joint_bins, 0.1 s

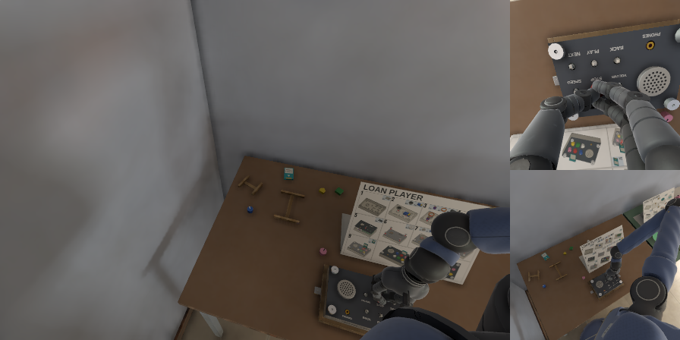R joints 66 90 -119 136 -48 -35 73, 259 -474 84, 0 0 -100, 64 76 0, 0, tips 0 -3 174, 15 5 176, -15 5 175. Torso joints 907. Base. Camera 128 -27 922, 66 -15 -74, -23 -97 -1

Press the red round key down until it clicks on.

129 129 129 130 125 128 129 0 128 128 128 128 128 128 128 128 128 128 128 128 128
